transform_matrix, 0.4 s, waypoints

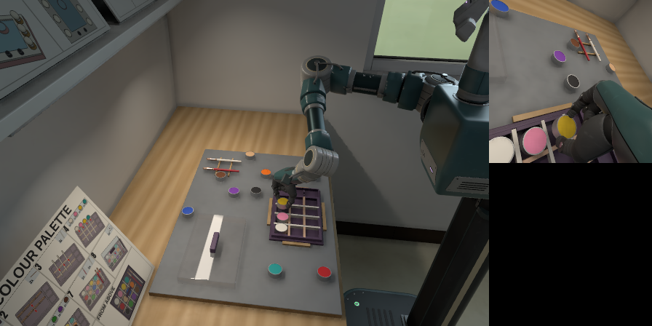R 460 -25 66, 0 0 -100, 71 -70 0, 18, tips 16 24 124, 15 69 125, 6 44 63, -10 42 56, -22 42 51. Base. Camera 475 836 798, 10 -81 -57, -99 -13 1
matrix: 0.704 0.711 0.002 0.460 0.711 -0.704 0.002 -0.025 0.003 0.000 -1.000 0.066; gripper: 0.018; thumb: 0.016 0.024 0.124; index: 0.015 0.069 0.125; middle: 0.006 0.044 0.063; ring: -0.010 0.042 0.056; little: -0.022 0.042 0.051
base: 0.000 0.000 0.000

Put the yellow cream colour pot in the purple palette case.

matrix: 0.703 0.711 0.008 0.460 0.711 -0.703 0.003 -0.024 0.008 0.003 -1.000 0.062; gripper: 0.003; thumb: 0.016 0.041 0.120; index: 0.018 0.052 0.121; middle: 0.006 0.045 0.063; ring: -0.011 0.042 0.057
